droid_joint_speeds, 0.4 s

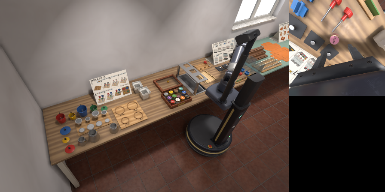R joints 55 66 49 0 65 -114, 413 -501 169, -1 0 -100, -86 51 0, 72. Torso joints 589. Base. Camera -749 1422 1510, 61 -34 -72, -47 -88 1

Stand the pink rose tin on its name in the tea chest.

[0.02, 0.30, -0.17, 0.00, -0.13, -0.02, 0.35, 0.000, 0.000, 0.000, 0.000]
